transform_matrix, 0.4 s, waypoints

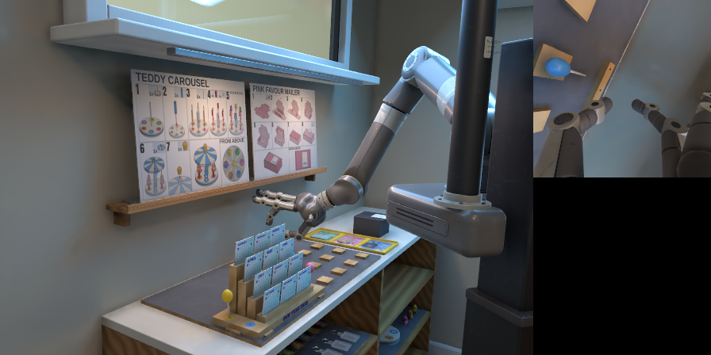R 676 229 106, 50 67 -54, 9 59 80, 32, tips 0 -29 175, 30 125 157, 0 27 178, -30 123 159. Base. Camera -671 697 478, 94 -30 -14, -30 -95 3
matrix: -0.861 0.086 0.501 0.676 0.450 0.587 0.673 0.229 -0.236 0.805 -0.545 0.106; gripper: 0.032; thumb: 0.000 -0.029 0.175; index: 0.030 0.125 0.157; middle: 0.000 0.027 0.178; ring: -0.030 0.123 0.159
base: 0.000 0.000 0.000

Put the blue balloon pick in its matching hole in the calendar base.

matrix: -0.678 0.425 0.599 0.657 0.733 0.329 0.596 0.221 0.057 0.843 -0.535 0.106; ring: -0.030 0.125 0.157
